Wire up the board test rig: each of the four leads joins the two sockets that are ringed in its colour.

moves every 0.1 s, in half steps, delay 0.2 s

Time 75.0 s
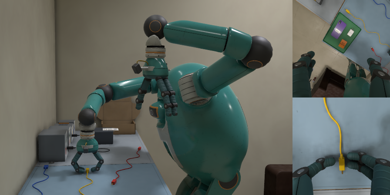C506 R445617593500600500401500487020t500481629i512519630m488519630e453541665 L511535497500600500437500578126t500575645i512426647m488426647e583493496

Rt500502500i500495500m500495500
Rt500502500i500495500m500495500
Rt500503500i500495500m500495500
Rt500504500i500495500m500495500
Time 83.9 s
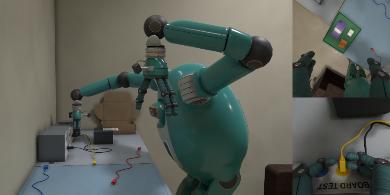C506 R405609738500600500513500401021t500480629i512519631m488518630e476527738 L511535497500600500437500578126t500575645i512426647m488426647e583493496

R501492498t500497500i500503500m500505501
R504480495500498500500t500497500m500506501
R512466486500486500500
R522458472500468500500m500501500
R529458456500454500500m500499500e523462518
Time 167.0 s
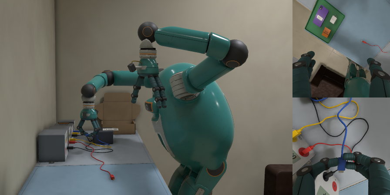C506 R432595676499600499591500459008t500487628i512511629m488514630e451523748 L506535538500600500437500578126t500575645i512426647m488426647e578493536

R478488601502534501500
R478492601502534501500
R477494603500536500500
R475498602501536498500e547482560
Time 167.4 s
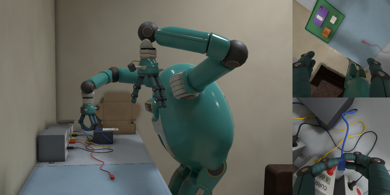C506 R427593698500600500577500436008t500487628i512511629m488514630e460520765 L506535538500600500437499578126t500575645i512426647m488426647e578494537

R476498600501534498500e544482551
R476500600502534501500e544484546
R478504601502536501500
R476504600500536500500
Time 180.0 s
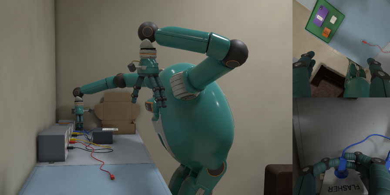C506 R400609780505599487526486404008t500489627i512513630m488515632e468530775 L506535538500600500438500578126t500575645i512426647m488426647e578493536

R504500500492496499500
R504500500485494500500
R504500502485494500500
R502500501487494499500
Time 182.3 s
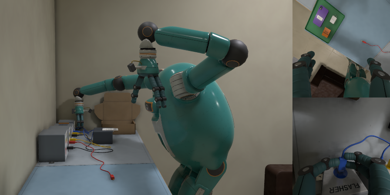C506 R400609780506597476530475408008t500489628i512513630m488515632e466534772 L506535538500600500438500578126t500575645i512426647m488426647e578493536

R492498499
hold
hold
hold
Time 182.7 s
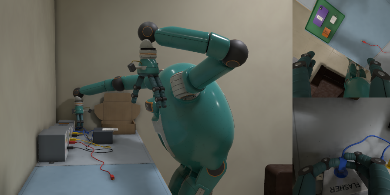C506 R400609780506597476530475408008t500489628i512513630m488515632e465535770 L506535538500600500438500578126t500575645i512426647m488426647e578493536

R490498498
R484496496
R480496496
R478496495
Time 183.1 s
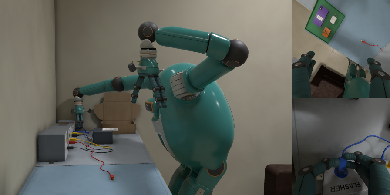C506 R399609780507597476530475408008t500489628i512513630m488516632e463536768 L506535538500600500438500578126t500575645i512426647m488426647e578493536

R479496494
hold
R487496495
hold
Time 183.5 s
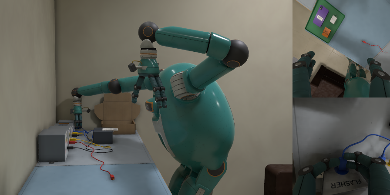C506 R398609780507597476530475408008t500489628i512513630m488516632e459539762 L506535538500600500438499578126t500575645i512426647m488426647e578493536

hold
hold
R494500498
R507502499
R513500499
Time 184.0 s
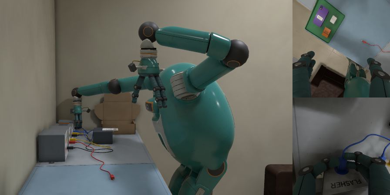C506 R398609780507597476530475408008t500489628i512513630m488516632e460538764 L507535538500600500438499578126t500575645i512426647m488426647e578493536

R517502501
R517500501
hold
hold
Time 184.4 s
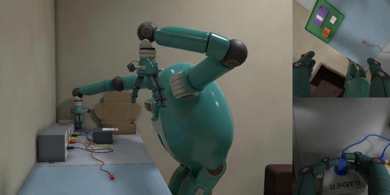C506 R398609779505597476530475408008t500488628i512512630m488515632e465535772 L506535538500600500437500578126t500575645i512426647m488426647e578493536

hold
hold
hold
R513498501
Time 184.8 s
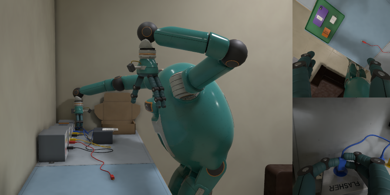C506 R399609779505597475530475408008t500488628i512512630m488514632e466535772 L506535538500600500438500578126t500575645i512426647m488426647e578493536

R509494499
R504496500
hold
R497502501
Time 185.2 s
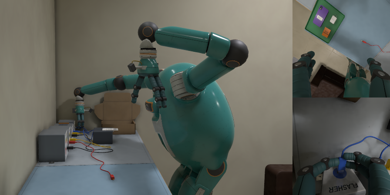C506 R401609779506597476530475408008t500488628i512512630m488515632e467534774 L506535538500600500438500578126t500575645i512426647m488426647e578493536

R489500500
R484498498
R482500497
R478498495
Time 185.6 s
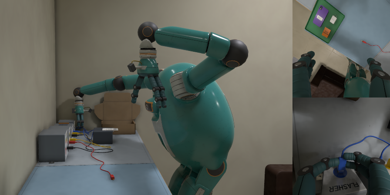C506 R400609780507597476530475408008t500488628i512512630m488515632e465535771 L506535538500600500438500578126t500575645i512426647m488426647e578493536

R474498494
R474496494
R475496492
hold
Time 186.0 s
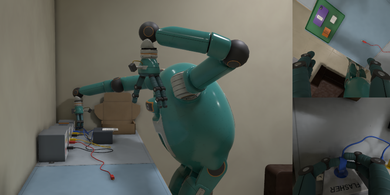C506 R400609780507597476530475408008t500490628i512513630m488516632e462537767 L507535538499600500438499578126t500575645i512426647m488426647e578493536

hold
hold
hold
R490498494
R503500497
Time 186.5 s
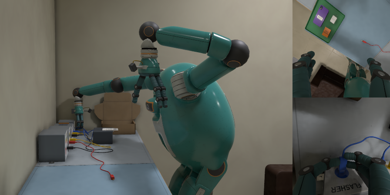C506 R400609780507597476531475408008t500490628i512513631m488516633e462537767 L507534538499600500438499578126t500575645i512426647m488426647e578493536

R513500501e525476534
R517502501
R517498501
R514500502
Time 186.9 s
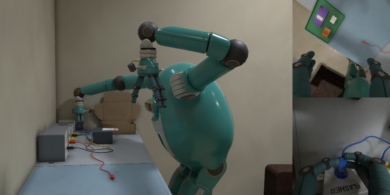C506 R401610780505597476531475408008t500490628i512513630m488516633e468533774 L506535538500600500437500578126t500575645i512426647m488426647e578493536

R508500501
hold
hold
hold
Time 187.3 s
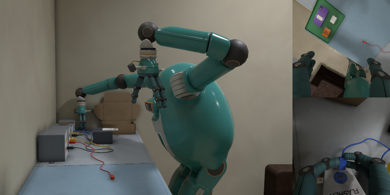C506 R404610780506597476530475408008t500489628i512513630m488516633e470532777 L506535538500600500438500578126t500575645i512426647m488426647e578493536

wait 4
R498498499501502498500
R497498497500504496500
R495498496500506496500
R494498498
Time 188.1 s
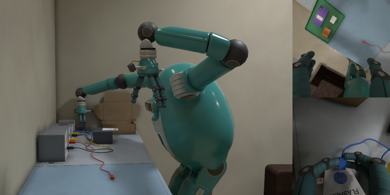C506 R403609780506597476529475408008t500489628i512513630m488516633e469532775 L506535538500600500438500578126t500575645i512426647m488426647e578493536

R496498500501502498500
R498500499
R496500498
R496500500
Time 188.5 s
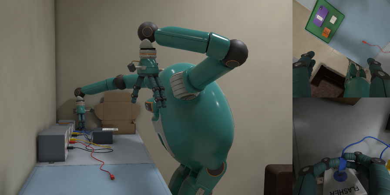C506 R402609780508597475526474407008t500489628i512513630m488516633e467533774 L506535538500600500438500578126t500575645i512426647m488426647e578493536

R494500500
R494500500
hold
hold
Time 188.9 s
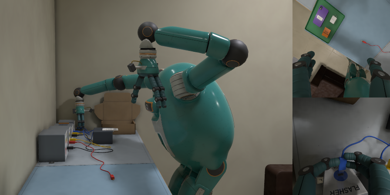C506 R401609780508597476526474407008t500489628i512513630m488516633e466534772 L506535538500600500438500578126t500575645i512426647m488426647e578493536

hold
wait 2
R497498501
R496498500
R494500500
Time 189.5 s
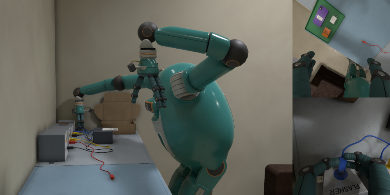C506 R401609780508597476526474407008t500489628i512513630m488516633e465534771 L506535538500600500438500578126t500575645i512426647m488426647e578493536

R492500499
R492500499
R492498499
R493498497
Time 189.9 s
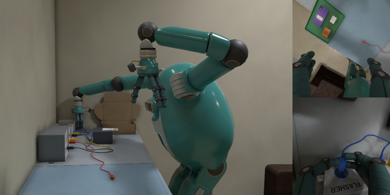C506 R400609780508597476526474407008t500489628i512513630m488516633e463536768 L506535538500600500438500578126t500575645i512426647m488426647e578493536

R493498497
hold
hold
R486498497
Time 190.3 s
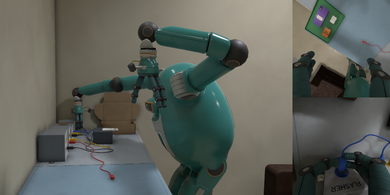C506 R400609780509597476526474407008t500489628i512513630m488516633e462536767 L506535538500600500438500578126t500575645i512426647m488426647e578493536

R483498495
hold
Re488506478
hold
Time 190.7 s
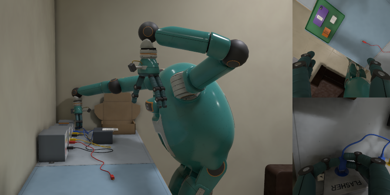C506 R399609780509597476526474407008t500489628i512513630m488516633e459539761 L506535538500600500438499578126t500575645i512426647m488426647e578493536

hold
hold
Re504492510
R491498496
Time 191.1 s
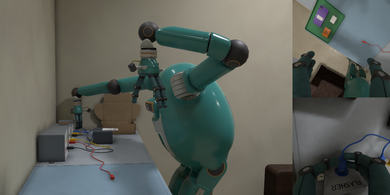C506 R399609780509597476526474407008t500489628i512513630m488516633e458540760 L507535538500600500438499578126t500575645i512426647m488426647e578493536

R495498496
R497498497
R497498497
hold
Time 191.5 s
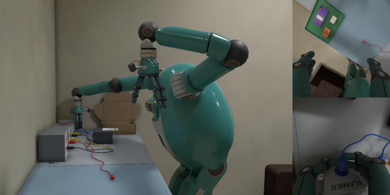C506 R399609780508597476526474407008t500489628i512513630m488516633e461537766 L506535538500600500438499578126t500575645i512426647m488426647e578493536

hold
R493498497499500502500
R488498497498500504500
R482498497500500506500
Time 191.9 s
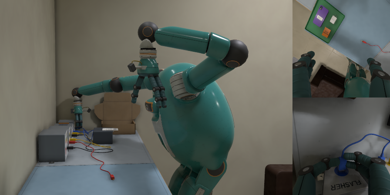C506 R399609780508597476526474407008t500489628i512513630m488516633e461537766 L506535538500600500438500578126t500575645i512426647m488426647e578493536

R478498495499500508500
R474498496498502510500
R476498495499502508500
R476496496499502508500
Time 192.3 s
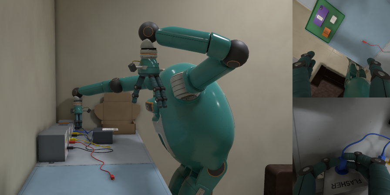C506 R398609780505597475527474407008t500490628i512513629m488516633e461538765 L507535538500600500438499578126t500575645i512426647m488426647e578493536

R476496496
hold
hold
R484498498500502500500
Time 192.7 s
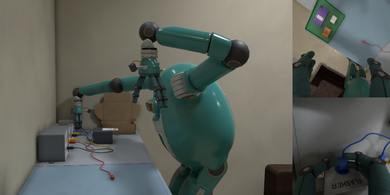C506 R398609780504597474528474407008t500490628i512514629m488516633e461538765 L507535538499600500438499578126t500575645i512426647m488426647e578493536

R492498499502502496500
R498498499502502494500
R501500498502502496500
R501500498
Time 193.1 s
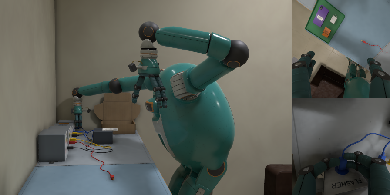C506 R398609780507597475527474407008t500490628i512513630m488516633e460538764 L506535538500600500438499578126t500575645i512426647m488426647e578493536

R500500500499502497500
R500500500
hold
hold
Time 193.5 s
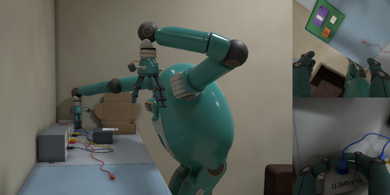C506 R398609780508596475526474407008t500489628i512513629m488516633e459539762 L506535538500600500438500578126t500575645i512426647m488426647e578493536

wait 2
Rt500520484m500476484
R503500499t500513489i500486492m500483488
Rt500498499i500500499m500496495
R503500499t500488501i500510501m500506497
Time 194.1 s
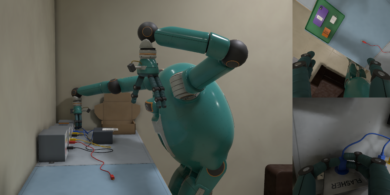C506 R398609780508596475526474407008t500489628i512513629m488516633e460538763 L506535538500600500438500578126t500575645i512426647m488426647e578493536

Rt500486502i500512502m500508498
R500498500t500486502i500513502m500509498
Rt500494501i500507501m500505500
Rt500499500i500502500m500502500
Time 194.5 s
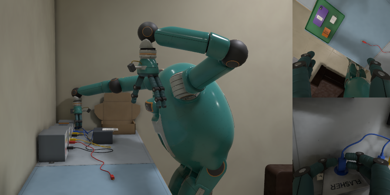C506 R398609780508596475526474407025t500478629i512520630m488521630e461538764 L506535538500600500438500578126t500575645i512426647m488426647e578493536

Ri500499500
Rm500499501
R500498500t500501500
R507486503
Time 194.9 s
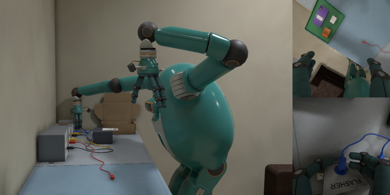C506 R398609779508596475526474407032t500475629i512524631m488524630e461538764 L506535538500600500438500578126t500575645i512426647m488426647e578493536

R517474507t500496500i500505500m500504500
R530470512502510501500t500495500m500505500
R539476511504518500500
R543476511506522500500
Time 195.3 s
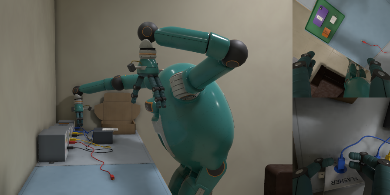C506 R402605781507597475523474406036t500473629i512526631m488526631e467531774 L506535538500600500438500578126t500575645i512426647m488426647e578493536

R551476512510532502500e573440560
R567474517513546501500e582428558
R579476517513558499500
R586480516514562497500
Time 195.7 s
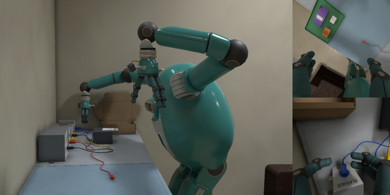C506 R413599784501598482499482402041t500470629i512529631m488528631e483518787 L506535538500600500438500578126t500575645i512426647m488426647e578493536

R586480518514564497500
R586482518515564495500
R586484518514564493500
R586486518510564491500
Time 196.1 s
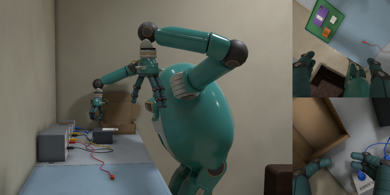C506 R431595788497600494454494411041t500470629i512529631m488528631e502506794 L506535538500600500438500578126t500575645i512426647m488426647e578493536

R585488520505564493500
R587488520502566496500
R587488520501566498500
R590488522500566500500
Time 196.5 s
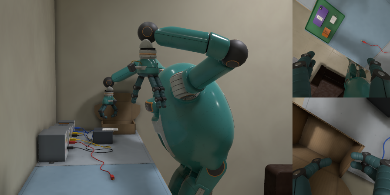C506 R450592793500600500418500443041t500470629i512529631m488528631e516498795 L506535538500600500438500578126t500575645i512426647m488426647e578493536

R592490523500558500500e574466489
R590492522500544500500
R588494523498528499500
R582496521499512497500
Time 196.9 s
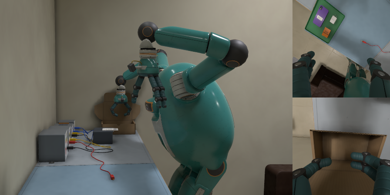C506 R470590797500600500402500482041t500470629i512529631m488528631e532490793 L506535538500600500438500578126t500575645i512426647m488426647e578493536

R567498515
R549500512
R531502508
R517502505
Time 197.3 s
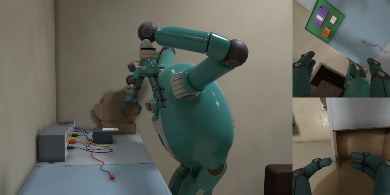C506 R484589801500600500401500487041t500470629i512529631m488528631e542485789 L506535538500600500438500578126t500575645i512426647m488426647e578493536

R507502503
hold
hold
R500500500
